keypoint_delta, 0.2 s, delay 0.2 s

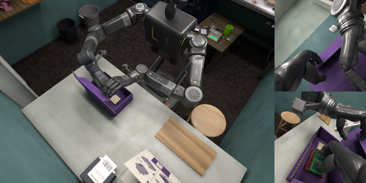R -164 892 549, 0 100 -1, 72 0 -69, 16, tips 15 31 124, 21 62 126, 4 63 125, -12 63 122, -27 65 109. L -132 779 441, -60 44 -67, 42 88 21, 42, tips 15 -18 125, 21 -74 125, 4 -76 126, -13 -76 122, -27 -78 109. Base. Camera 1804, 2 86 51, 100 -2 0

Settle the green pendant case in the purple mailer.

R498506504497499505504499499t501497501i500502500m500499500r500500500 L517490517501497499504506500t500500500i500501500m500500500r500500500l500500500 B500500500
